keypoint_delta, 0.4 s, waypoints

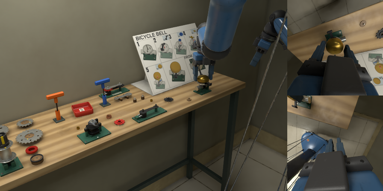R 505 470 1306, -30 94 16, 45 0 89, 14. L 263 528 1288, 0 100 0, -99 0 -14, 64. Base. Camera 603, -2 43 90, 100 4 0

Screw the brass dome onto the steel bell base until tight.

R500500500 L500500500507499476493499524 B500500500
